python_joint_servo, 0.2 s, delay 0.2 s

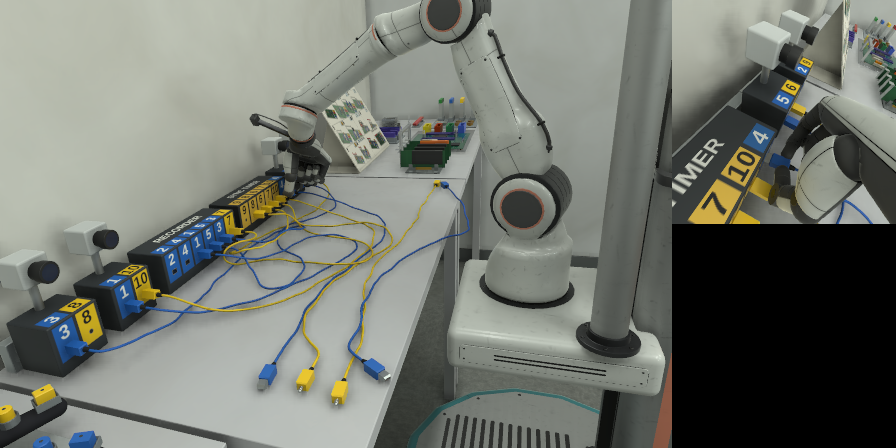R joints 15 18 102 -55 48 92, 663 -251 33, 28 8 -96, 7 -100 -6, 2, tips 25 50 155, 25 83 157, 9 65 89, -15 61 79, -32 59 72. Torso joints 344. Base. Camera 86 891 429, 35 -87 -36, -94 -34 -8
arm.servo_j([0.269, 0.312, 1.788, -0.964, 0.846, 1.609])
arm.gripper.move(0.002)
arm.move_thumb(0.025, 0.050, 0.155)
arm.move_index(0.025, 0.083, 0.157)
arm.move_middle(0.009, 0.065, 0.089)
arm.move_ring(-0.015, 0.061, 0.079)
arm.move_little(-0.032, 0.059, 0.072)
torso.move(0.344)
base.move(0.000, 0.000, 0.000)

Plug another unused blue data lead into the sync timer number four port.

arm.servo_j([0.266, 0.326, 1.769, -0.963, 0.851, 1.607])
arm.gripper.move(0.000)
arm.move_thumb(0.026, 0.058, 0.152)
arm.move_index(0.027, 0.075, 0.153)
arm.move_ring(-0.014, 0.061, 0.079)
arm.move_little(-0.031, 0.059, 0.072)
